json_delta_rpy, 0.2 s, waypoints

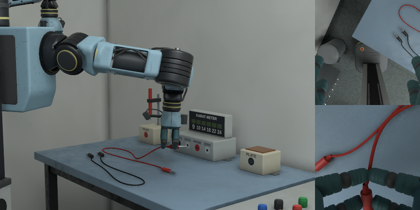R 383 -391 49, -3 6 -100, 92 39 0, 0, tips 19 -5 110, 19 8 110, -19 12 108, -19 -13 108. L 403 58 349, 0 0 -100, 1 -100 0, 112, tips 19 66 131, 19 -66 131, -19 -66 131, -19 66 131. Base. Camera -1164 -966 435, 92 36 -14, 37 -93 0

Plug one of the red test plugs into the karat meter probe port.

{"right": {"position": {"x": 56.6, "y": -11.8, "z": -6.5}, "rotation": {"roll": -0.6, "pitch": -0.1, "yaw": 30.6}, "thumb": {"thumb_x": 0.0, "thumb_y": 5.9, "thumb_z": -4.7}, "index": {"index_x": 0.0, "index_y": -9.4, "index_z": -6.9}, "middle": {"middle_x": 0.0, "middle_y": -6.0, "middle_z": -3.8}, "ring": {"ring_x": 0.0, "ring_y": 6.3, "ring_z": -3.7}}, "left": {"position": {"x": 0.4, "y": 0.4, "z": 0.1}, "rotation": {"roll": 0.0, "pitch": 0.0, "yaw": -0.5}}, "base": {"forward": 0.0, "left": 0.1, "turn_left": 0.0}}
